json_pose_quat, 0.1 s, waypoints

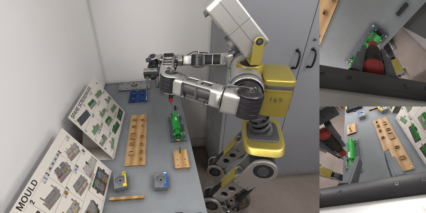R 544 -188 192, -21 86 -47, 97 24 0, 50. L 417 -130 175, 0 0 -100, -73 -68 0, 29. Base. Camera 128 903 758, 28 -81 -52, -96 -29 -7
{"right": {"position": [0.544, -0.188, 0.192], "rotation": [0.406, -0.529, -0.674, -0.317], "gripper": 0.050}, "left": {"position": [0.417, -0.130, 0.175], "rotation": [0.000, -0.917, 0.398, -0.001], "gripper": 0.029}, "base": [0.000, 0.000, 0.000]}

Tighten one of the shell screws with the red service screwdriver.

{"left": {"position": [0.418, -0.130, 0.172], "rotation": [0.000, -0.917, 0.400, -0.002], "gripper": 0.022}}
